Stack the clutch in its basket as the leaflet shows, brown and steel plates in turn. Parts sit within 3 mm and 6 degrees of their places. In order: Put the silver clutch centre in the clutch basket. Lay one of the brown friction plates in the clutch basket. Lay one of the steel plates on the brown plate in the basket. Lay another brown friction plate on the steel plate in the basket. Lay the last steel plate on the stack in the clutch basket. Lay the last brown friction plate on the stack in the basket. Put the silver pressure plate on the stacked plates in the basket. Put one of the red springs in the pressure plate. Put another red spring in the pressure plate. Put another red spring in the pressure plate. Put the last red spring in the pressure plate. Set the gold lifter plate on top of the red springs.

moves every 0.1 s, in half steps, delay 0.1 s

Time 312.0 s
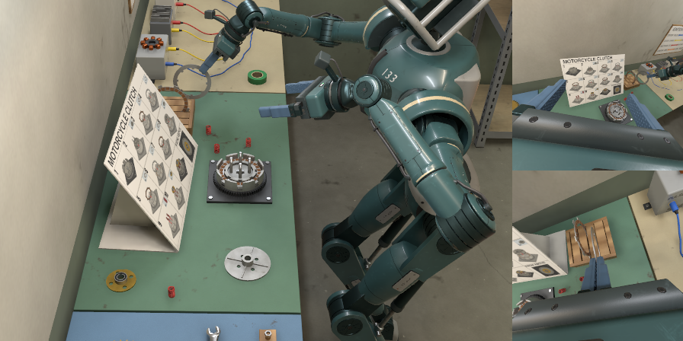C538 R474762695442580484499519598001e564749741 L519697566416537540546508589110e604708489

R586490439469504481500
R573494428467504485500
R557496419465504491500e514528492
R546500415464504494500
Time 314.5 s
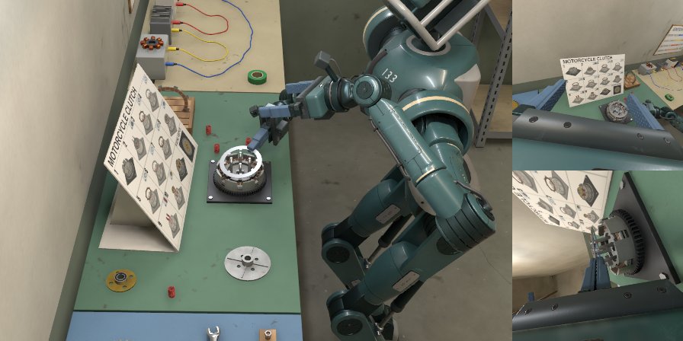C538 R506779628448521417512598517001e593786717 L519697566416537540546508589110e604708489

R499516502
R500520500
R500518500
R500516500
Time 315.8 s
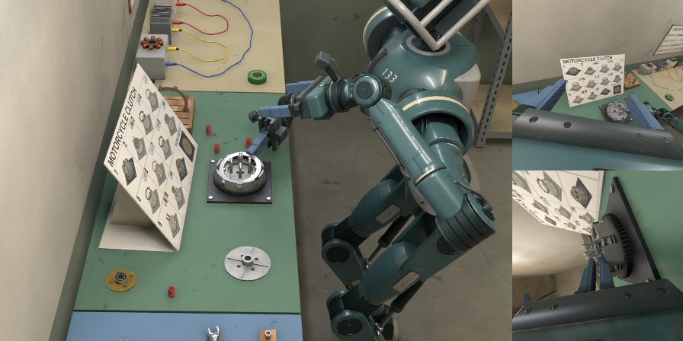C538 R506784629448521417511598517008e594785718 L519697566416537540546508589110e604708489

R508496514 L500546478496496488460
R511490526502500501500 L499574465495494481460
R505484536508500501500 L496592455492492477460
R492482542518500503500 L494602450491492475467
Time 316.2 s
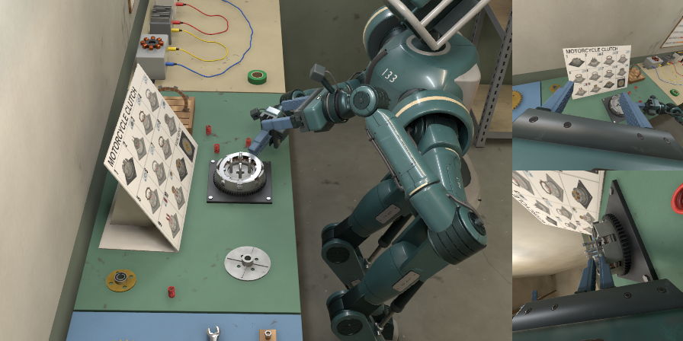C538 R508783632448521417511598518008e596784721 L518707561419546537544507590079e601719489

R476484544526502506514 L490604449491492473500
R463488546531502508500 L487604450491492473500e511558511
R456490545536500508500 L487604450491494473500
R454490546536500508500 L485602451489492472500
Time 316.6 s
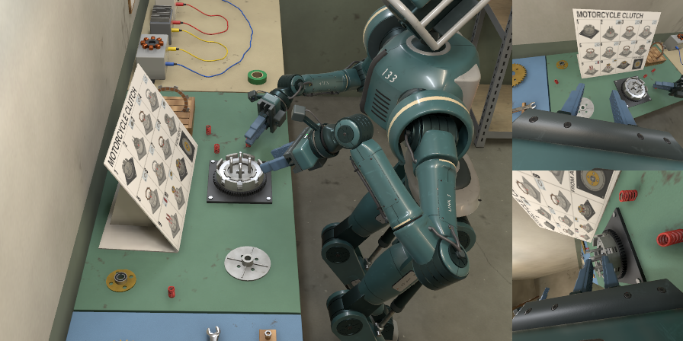C538 R503779641447534422508593535022e592779727 L516729551428563529540504591046e600738491

R454490546536502508500 L483604457490492470500
R455490545536502508500 L482602463491492468500
R457490543536502508500 L484596470491492468500e485456490
R460490542532502506500 L486584480491492468500e464488499
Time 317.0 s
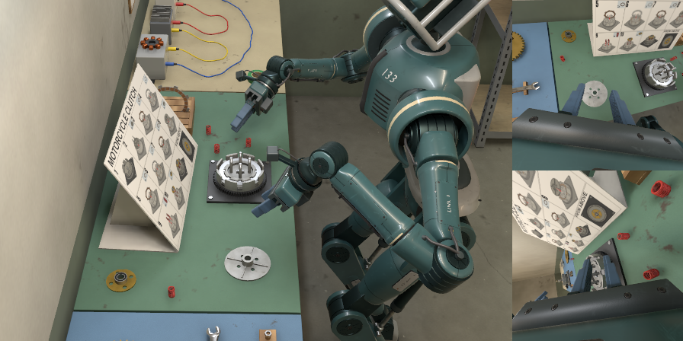C538 R492777652443552436502579562022e579772731 L512755540445581519535502594046e601736491

R463490539529502507500 L488574487492494471500e453528511
R460490542531500508500 L490574498491494468500
R456490545536500508500 L491574507490492466500
R454488546536502508500 L491568518490492464500
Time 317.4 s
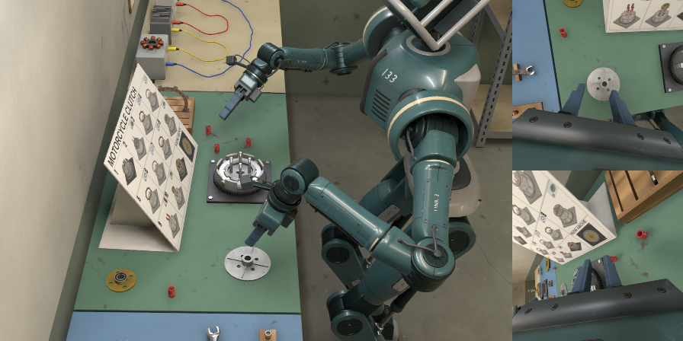C538 R483775662440562451499561579022e570767733 L509772538465593511530500595046e588745495

R456486547536502508500 L495562524490494464500
R455486549536502508500 L497552529490494466500e431528539
R455486549536502508500 L496544531491494468500e436508533
R456486547538500508500 L498532523492496476500e452500524
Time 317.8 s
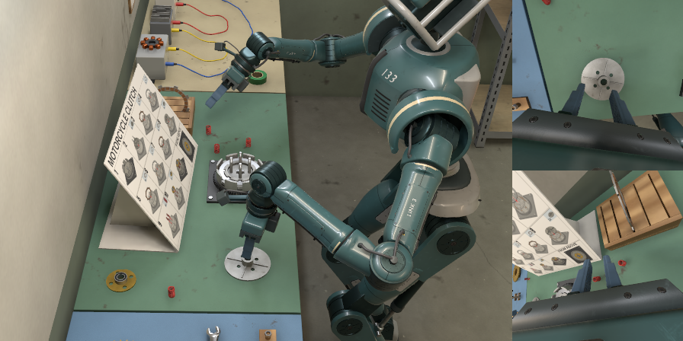C538 R474772671436569467497541591022e564762733 L508783543487599504526499597046e576752502

R456486547538500508500 L499520514495498485500e471498514
R458484546534502507500 L502510507498498493500
R460484542532502506500
R470490531524500505500
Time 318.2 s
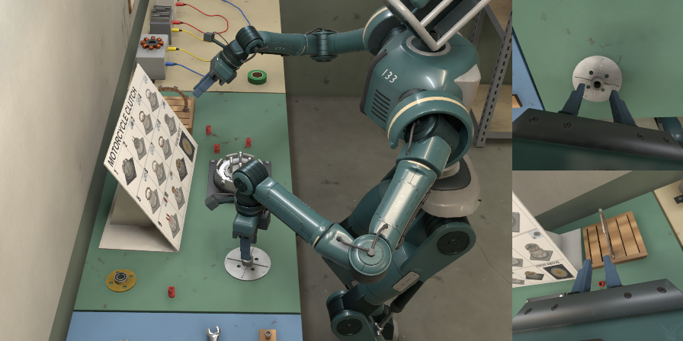C538 R465769681432572487496514599022e557757732 L507788546500600500524500597046e568752506

R482494519516500504500
R492496510
hold
R500500500
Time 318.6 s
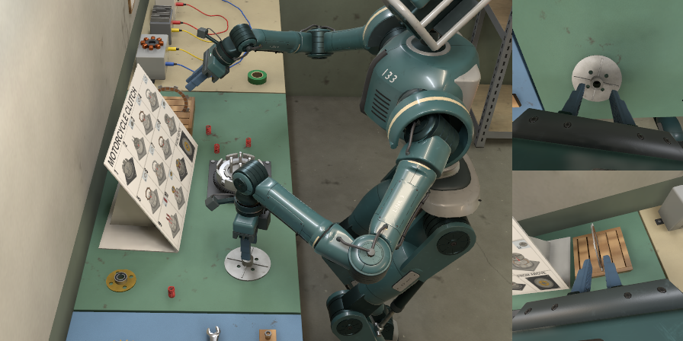C538 R460768686429571497496501600022e555755731 L507789546500600500523500597046e568752506

hold
R500502500
R494508500
R486514499499502502500
R477522498
R475526499499500502492
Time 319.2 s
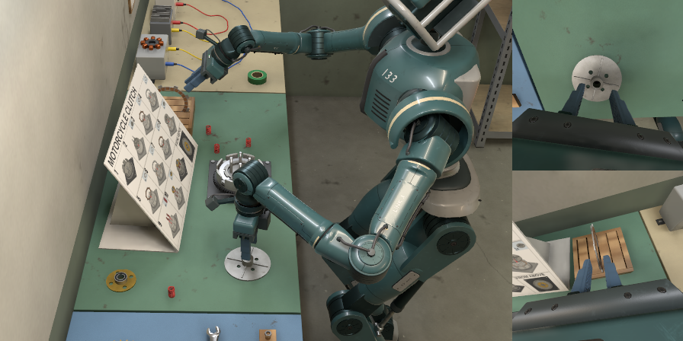C538 R458770686429570497497501600022e554756729 L507789546500600500523500597046e569752506

R479522498500500500500
R487514499
R494506500
hold
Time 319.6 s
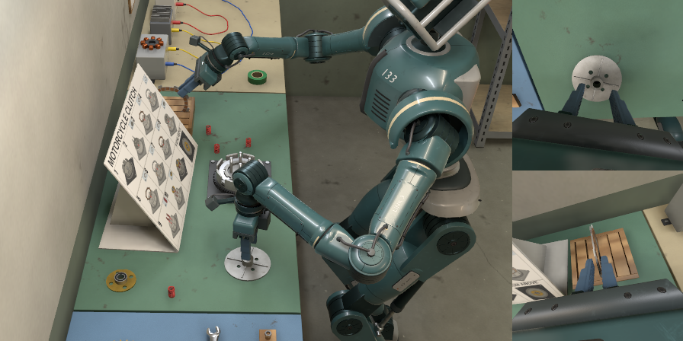C538 R454774685429570497497502600014e553757728 L507789546500600500523500597046e569752506

R500500500
R500500500500500500486
hold
hold
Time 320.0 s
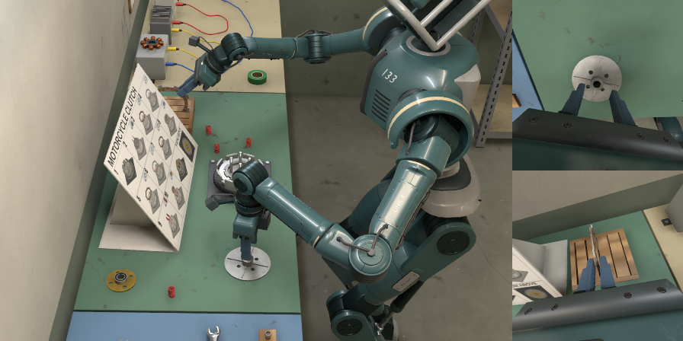C538 R454774685429570497497501600006e553757728 L507789546500600500523500597046e569752506

hold
R500496500
R500486500
R501472498
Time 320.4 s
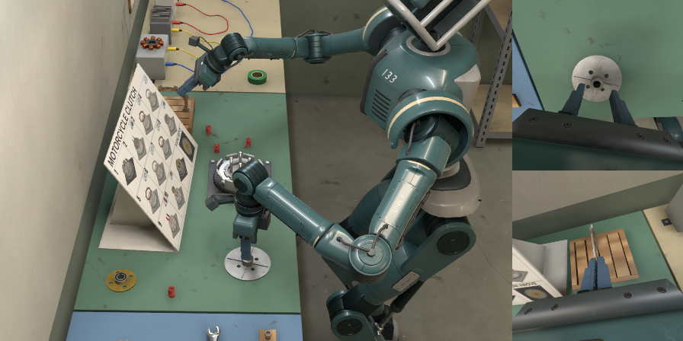C538 R454774685429570497497502600003e553757728 L507789546500600500523500597046e569752506

R508456497496500500500
R518446492490498498500
R534452483481496495500
R549468474473494492500
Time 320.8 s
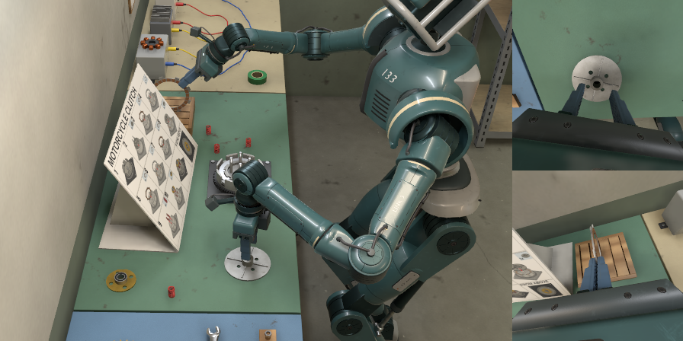C538 R456765685429570494497505600003e552755729 L507789546500600500523500597046e569752506

R561480466468494489500
R566482457466496489500
R565484450464496488500
R562488445464496488500
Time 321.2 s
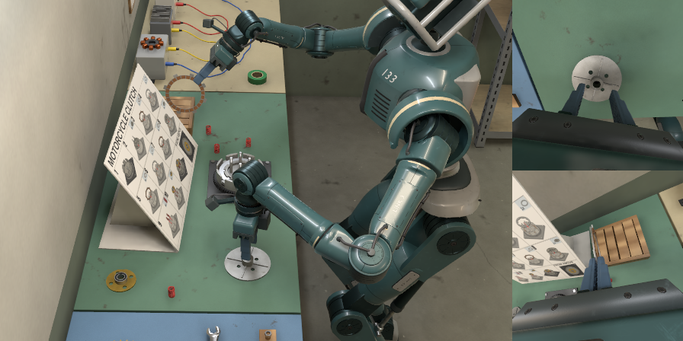C538 R470759676436572473494531595003e558756733 L507788546500600500523500597046e569752506

R559492442463494490500
R556494438463494490500
R553498435464492488500
R549502431466490489500
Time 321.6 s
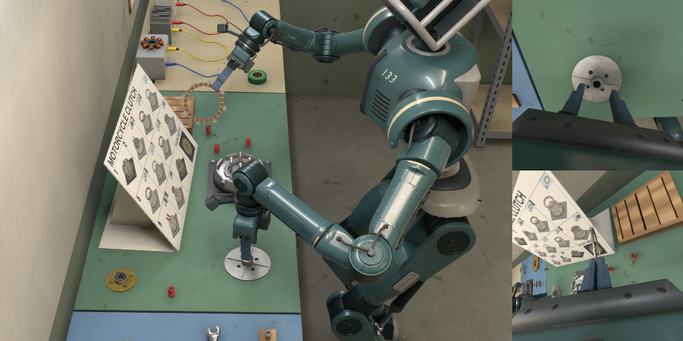C538 R483757663443566451494556583003e563762732 L507788546500600500523500597046e569752506

R546506426465488491500
R546508421465486491500
R545512419466488489500
R542516420466488487500
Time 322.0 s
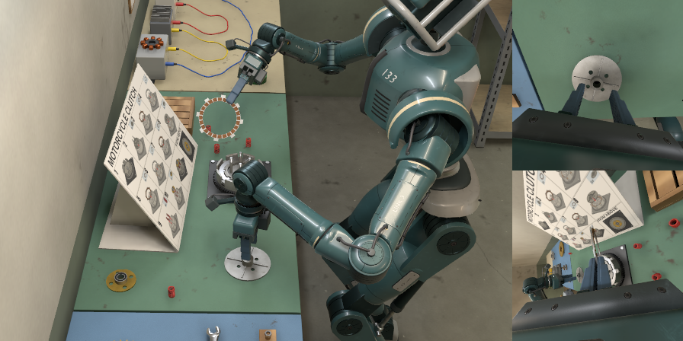C538 R494758647453554430493576564003e567770727 L507788546500600500523500597046e569752506

R537524428466490487500
R532532440465494486500
R528542455465496486500
R522550470467500485500
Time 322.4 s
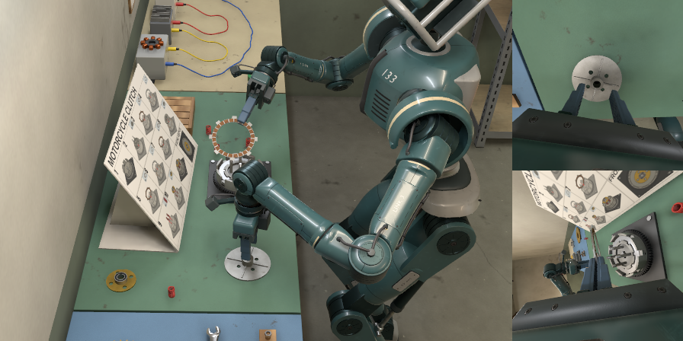C538 R501764632463538415498591542003e575780720 L507789546500600500523500597046e569752506

R514554486469502486500
R508554497474504490500
R504542500483504493500
R504526501491502496500
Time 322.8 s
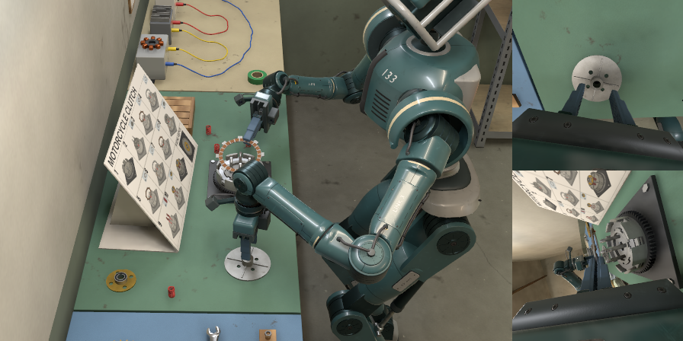C538 R504775630464523409508597521003e586786716 L507788546500600500523500597046e569752506

R502512501
hold
hold
R500500500
hold
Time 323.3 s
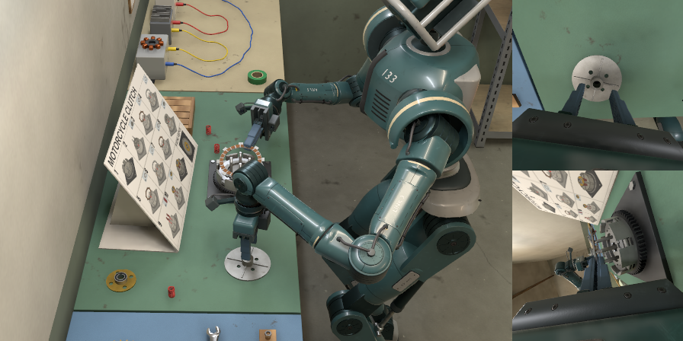C538 R504778630464521409509598519003e587786716 L507789546500600500523500597046e569752506

R499502502
R499504502500498500500
R499508504
R499512504
R499518502
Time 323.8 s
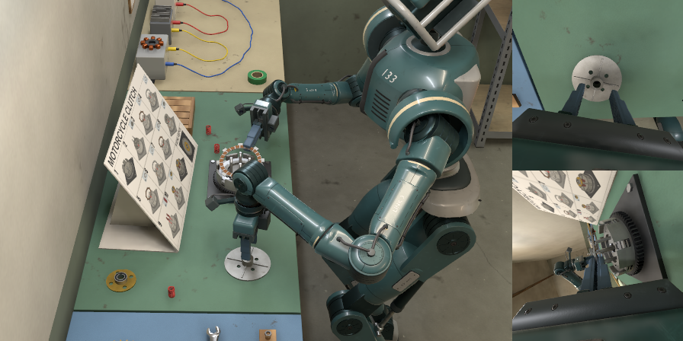C538 R504779630465521409508598519003e587786716 L507789546500600500523500597046e569752506

R500520500
R501518498
R501514498
hold
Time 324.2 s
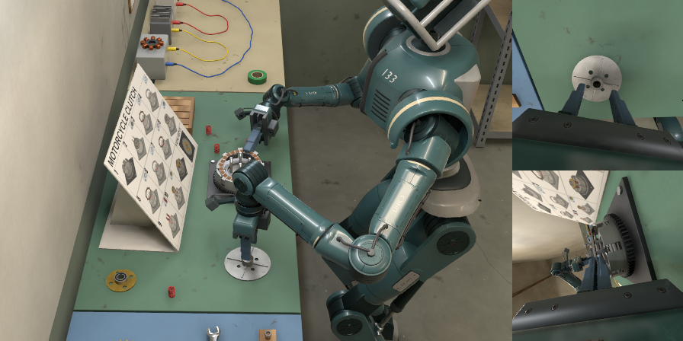C538 R504783630465521409508598519003e589787715 L507789546500600500523500597046e569752506

hold
hold
R499500502499498502510
R499500502499498502507
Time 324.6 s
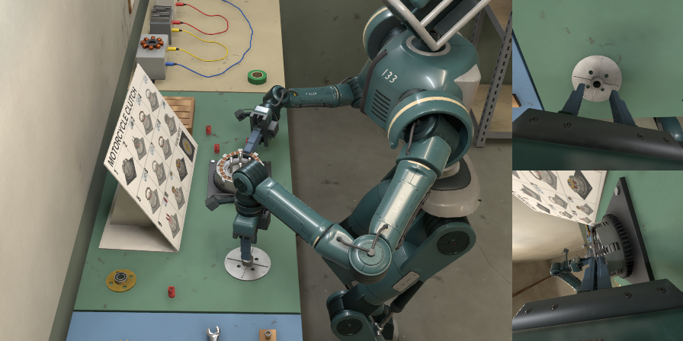C538 R504783630465520409508598519003e589787715 L507789546500600500523500597046e569752506

R500500500500500500500
hold
R501500503 L498506499
R502498505 L498514499
